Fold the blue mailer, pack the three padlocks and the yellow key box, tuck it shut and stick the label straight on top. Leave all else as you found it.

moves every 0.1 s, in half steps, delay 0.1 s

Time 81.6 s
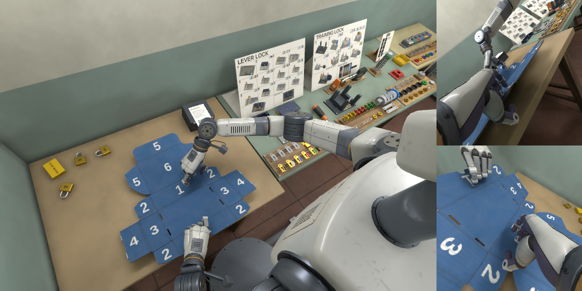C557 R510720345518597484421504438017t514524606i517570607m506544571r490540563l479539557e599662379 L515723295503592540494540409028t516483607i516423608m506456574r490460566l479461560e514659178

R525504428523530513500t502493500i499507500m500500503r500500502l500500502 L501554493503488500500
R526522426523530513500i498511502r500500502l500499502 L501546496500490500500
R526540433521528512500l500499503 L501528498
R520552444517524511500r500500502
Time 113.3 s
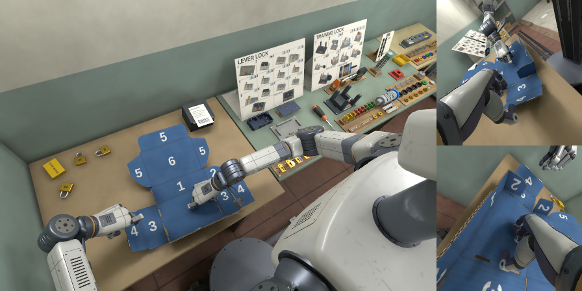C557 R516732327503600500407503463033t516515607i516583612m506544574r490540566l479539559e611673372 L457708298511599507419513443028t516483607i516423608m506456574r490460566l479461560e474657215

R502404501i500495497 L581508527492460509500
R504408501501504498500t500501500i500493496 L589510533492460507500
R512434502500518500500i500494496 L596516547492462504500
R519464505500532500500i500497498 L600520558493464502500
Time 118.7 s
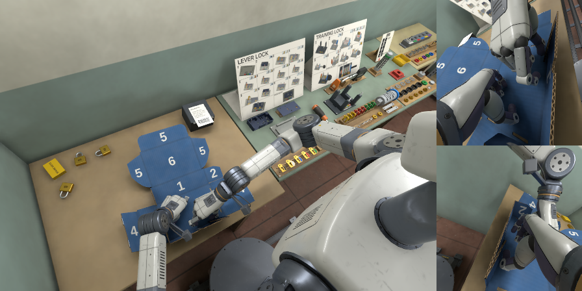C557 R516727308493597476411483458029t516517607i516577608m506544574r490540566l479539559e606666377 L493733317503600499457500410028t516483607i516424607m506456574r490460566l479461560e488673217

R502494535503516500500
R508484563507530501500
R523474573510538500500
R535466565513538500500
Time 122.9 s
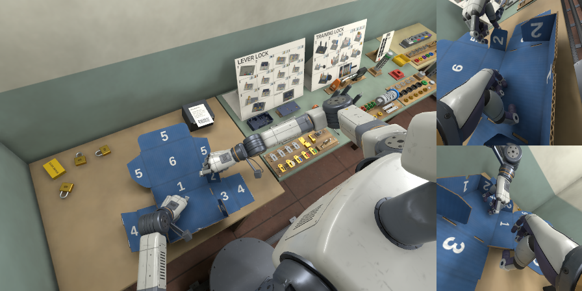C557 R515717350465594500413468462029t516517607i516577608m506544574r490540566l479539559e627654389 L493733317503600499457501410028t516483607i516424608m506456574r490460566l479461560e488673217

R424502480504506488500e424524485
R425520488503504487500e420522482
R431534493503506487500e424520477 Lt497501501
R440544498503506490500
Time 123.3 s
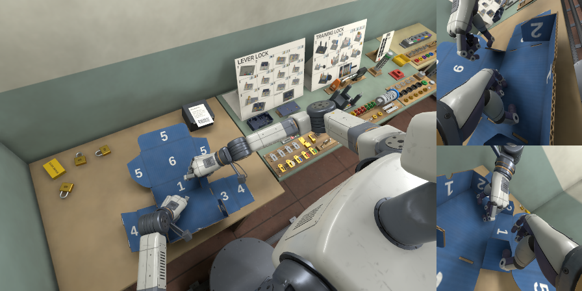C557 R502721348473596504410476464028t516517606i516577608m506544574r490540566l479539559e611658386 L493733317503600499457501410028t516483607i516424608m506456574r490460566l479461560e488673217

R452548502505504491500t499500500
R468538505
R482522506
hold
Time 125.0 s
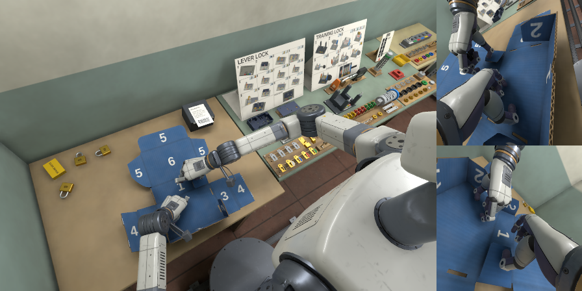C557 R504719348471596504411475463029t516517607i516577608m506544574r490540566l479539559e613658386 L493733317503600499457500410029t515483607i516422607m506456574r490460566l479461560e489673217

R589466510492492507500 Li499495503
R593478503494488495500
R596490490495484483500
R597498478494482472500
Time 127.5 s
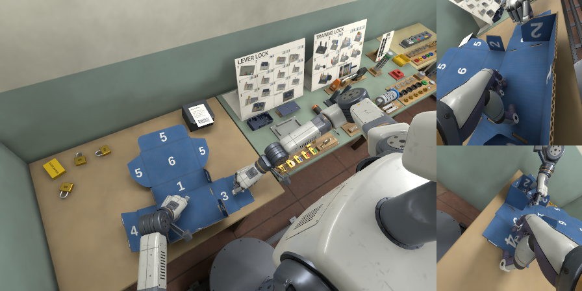C557 R556733344489599493415487449030t516515607i516577608m506544574r490540566l479539559e641643393 L493733317502600499457500410029t515484607i516423608m506456574r490460566l479461560e489673217

R492482501482500529500t501503499
R492476501480500531500e466452526 Lt498500501i499496502
R489468501480500531500e475464518
R484462497483500527500t500504498
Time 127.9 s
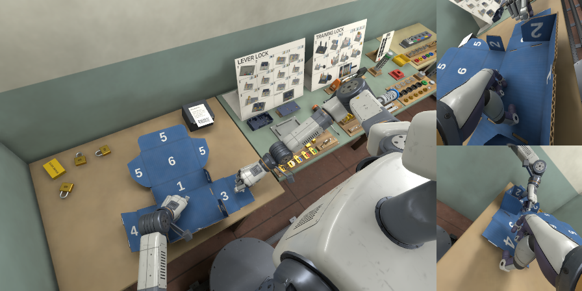C557 R555728343469593481420464452030t516516607i516577608m506544574r490540566l479539559e637635397 L493733317502600499457500410029t515483607i516423608m506456574r490460566l479461560e488673217

R477458494486500520500
R468456489491500511500
R459458485
R449464480
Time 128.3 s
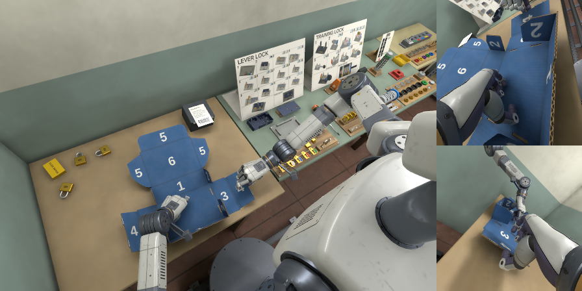C557 R553721342461589476424454454028t517518606i516577608m506544574r490540566l479539559e637632398 L493733317502600499457500410029t515483607i516423607m506456574r490460566l479461560e488673217

R444472478501500498500 Lt498500501
R440476475503500493500t499500500
R442476476505500491500
R442474476505500491500 Li500498503
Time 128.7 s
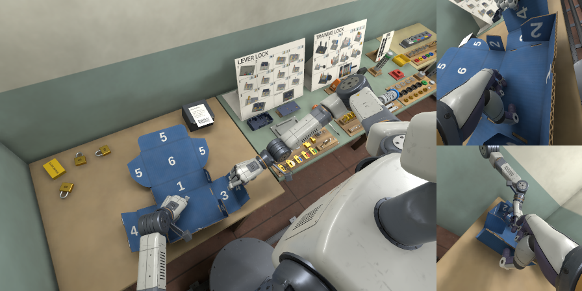C557 R542714337464591478422458453027t516519606i516577608m506544574r490540566l479539559e636638396 L493733317502600499457500410029t515483607i516422607m506456574r490460566l479461560e488673217

R441476478505500491500t499499500
R441478478506500489500
R448486481506500489500t499501500
R466490491505500491500r500499498
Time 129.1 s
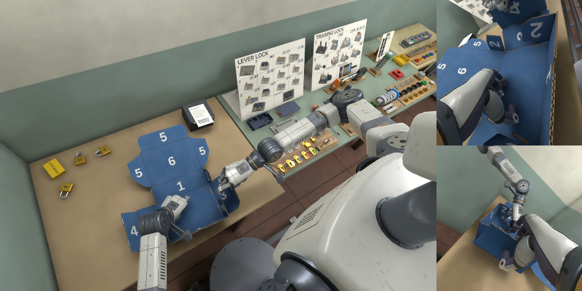C557 R534709333470594482420465452030t517515607i516577608m506544575r490541568l479539559e634649391 L493733317502600499457500410029t515483607i516423608m506456574r490460566l479461560e489673217

R510492510502500494500
R555490531502502494500t498503499
R586492546506502489500 Li499498502
R593496547508500483500 Lt497500502
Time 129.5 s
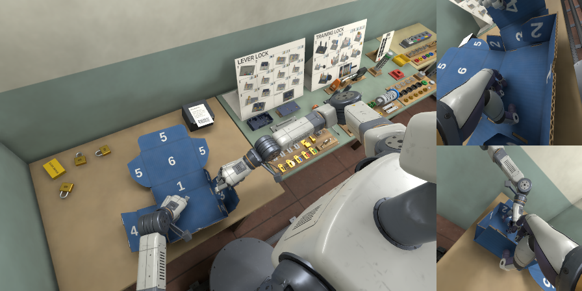C557 R538707335475596485418471451028t515518607i516577608m506544574r490540566l479539559e641644393 L493733317503600499457501410029t516483607i516422608m506456574r490460566l479461560e488673217

R581504543509500482500
R562506535509500482500t501499500
R534506522
Li500499502
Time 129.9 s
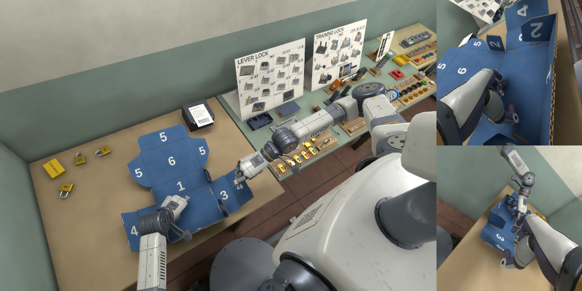C557 R555707343486599492415484450028t516518606i516577608m506544574r490540566l479539559e651635393 L493733317503600499457500410029t515483607i516423608m506456574r490460566l479461560e488673217

hold
R495502503
hold
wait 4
R489504491498508496500
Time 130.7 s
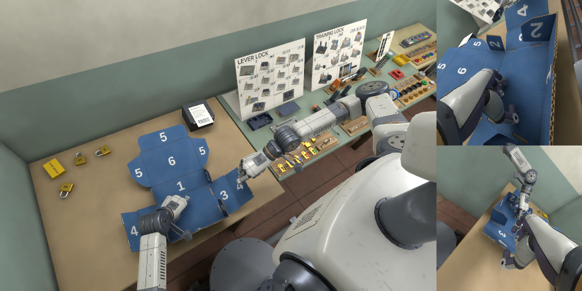C557 R555707343487599492415484449028t516517606i516577608m506544574r490540566l479539559e651635393 L493733317502600499457500410029t515483607i516423608m506456574r490460566l479461560e489673217

R480506476497518495500
R473508460495528493500
R469510452495536491500
R466510447495540491500
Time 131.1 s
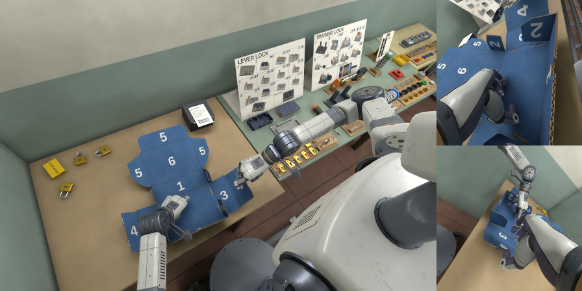C557 R552708338489599491409486461028t516517606i516577608m506544574r490540566l479539559e648646389 L493733317502600499457500410029t515483607i516423608m506456574r490460566l479461560e488673217

R463508447493542492500 Li500499502
R463508447493542492500
R463510447493540492500
R466510447493540492500 Li500500502
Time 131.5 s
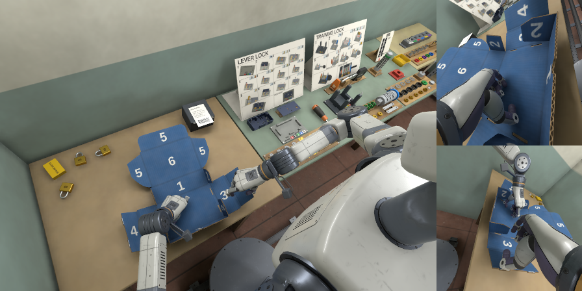C557 R545709325492599489401492492028t516517606i516577608m506544574r490540566l479539559e641663380 L493733317502600499457500410029t515483607i516423608m506456574r490460566l479461560e488673217

R465512448493538492500
R457512442495534493500 Lt498499502
R446516436497526495500
R439518435498514496500e422554434
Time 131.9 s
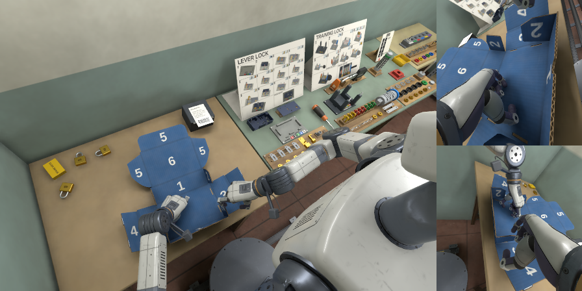C557 R539711315494599487401495514028t516517606i516577608m506544574r490540566l479539559e631678365 L493733317502600499457500410029t515483607i516423608m506456574r490460566l479461560e489673217

R438522443e425536450
R449534464
R462546487
R476546511
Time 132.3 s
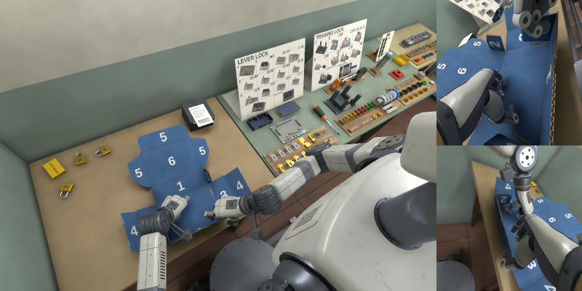C557 R529716305495599487402497518028t516517606i516577608m506544574r490540566l479539559e620684358 L493733317502600499457500410029t515483607i516423608m506456574r490460566l479461560e488673217

R480532528
R481514539 Lt498498501
R479500539
R480494535 Li500500501
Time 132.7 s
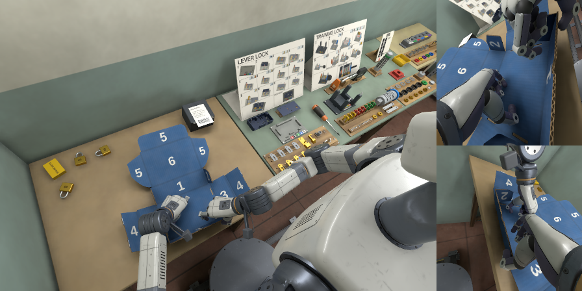C557 R525721310495599487402497517028t516517606i516577608m506544574r490540566l479539559e620682360 L493733317502600499457500410029t515483607i516423608m506456574r490460566l479461560e488673217

R485496529
R492500517
hold
hold
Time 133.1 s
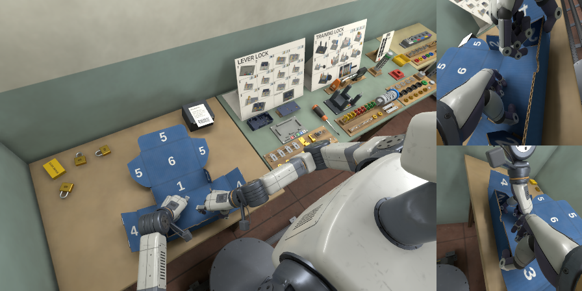C557 R523720313494599487402497517029t517517607i516577608m506544574r490540566l479539559e619681361 L493733317502600499457500410029t515483607i516422607m506456574r490460566l479461560e488673217

Rt498500500
hold
R495502506
Lt498499502i500501502
Rt497501499
hold
R495502509t497502499 Li500501502
hold
Rt497502499
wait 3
Lt498498502
Rt496502499
Li500502502
hold
Li500502501
R495502506
R500502497
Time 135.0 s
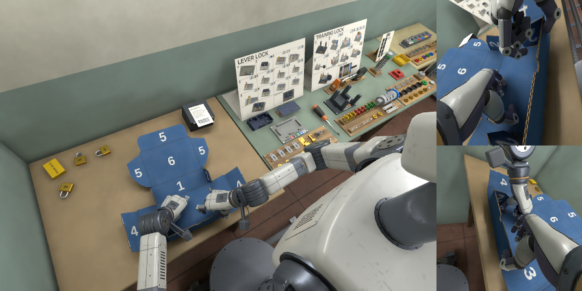C557 R523720313494599487402497518028t516517607i516577608m506544574r490540566l479539559e619681361 L493733317502600499457501410029t516483607i516423608m506456574r490460566l479461560e489673217

R503496487
R509476476t498501499e494502495
R516454477498500499500t501500500e494500501
R534444509t503499500e516486521
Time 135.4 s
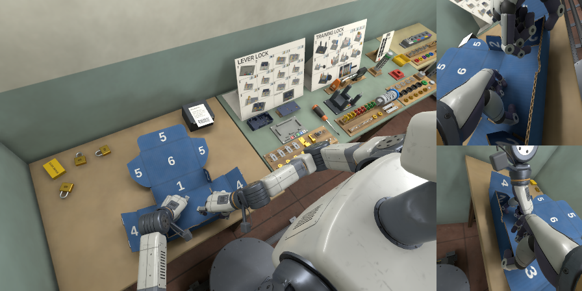C557 R526716309494599487402497518027t513519606i516577608m506544574r490540566l479539559e619682361 L493733317502600499457500410029t516483607i516423608m506456574r490460566l479461560e488673217

R549450547e547472543
R552466566t502499500e561462552
R545480559
R525492536
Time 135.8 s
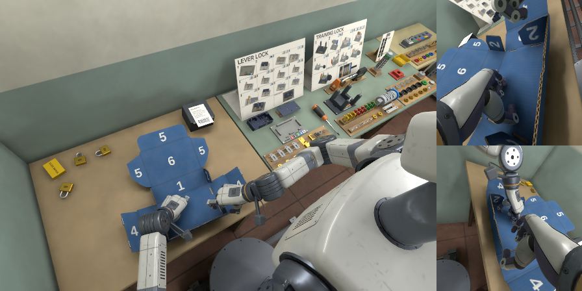C557 R535708317494599487402497518028t516518606i516577608m506544574r490540566l479539559e629676369 L493733317502600499457500410029t516483607i516423608m506456574r490460566l479461560e489673217

Rt500499500
hold
hold
hold
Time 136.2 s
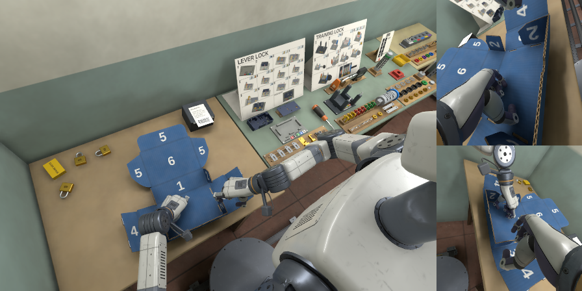C557 R537707320494599487402497518028t516517606i516577608m506544574r490540566l479539559e631675370 L493733317502600499457500410028t516483607i516423608m506456574r490460566l479461560e489673217

hold
Rt500498504i500503506m500500504r500500501 Lt498497502i500501501
Rt503491512i500512514m499503520r500498512l501499504
Rt499482517i502522516m498524542r498512541l501501526
Rt496477512i504523509m498548543r496547554l497524546
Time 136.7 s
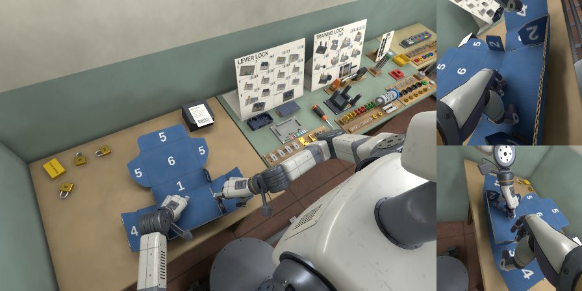C557 R537707320494599487402497518039t518511615i516586619m506544589r490538574l479538563e631675370 L493733317502600499457500410028t516483607i516423607m506456574r490460566l479461560e489673217

Rt498481504i505514502m499557527r496564540l491559539
Rt500489499r499553513l492559516
Rt501495499i502501500m500519501l496540495
Rm500506500r501509498l501512495
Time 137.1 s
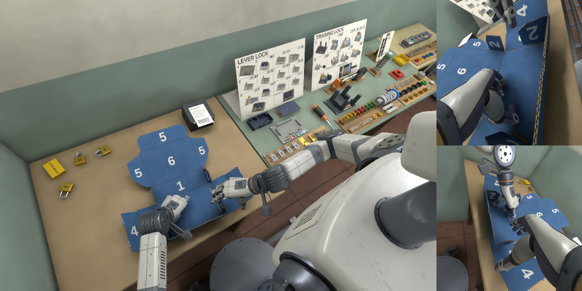C557 R537707320495599487402497518096t516489623i521605624m504603625r487601623l471595607e631675370 L493733317502600499457500410028t515483607i516423607m506456574r490460566l479461560e489673217

Rl500507496
R498500506t500511501i500495501m500494499r500494500l501494503
R498498519498490499500t500516501i500488501m500488499r500488500l500490505
R501494534498480499500t499515501i500486501m500488500r500489500l500489504
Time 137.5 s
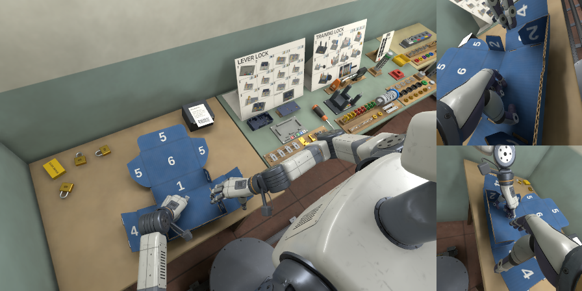C557 R537707320495599487402497517093t516494624i521602625m504602625r487602622l473597606e631674371 L493733317502600499457500410028t515483607i516423607m506456574r490460566l479461560e489673217

R503492551500470497500t499512500i500488500m500487500r500489500l500489502
R506488559498464496500t500513500i500489500m500487500r500488500l500486501
R507486565497460497500t500513500i500489500m500488500r500489500l500487500
R507486565497460497500t500511500i500489500m500488500r500488500l500490500
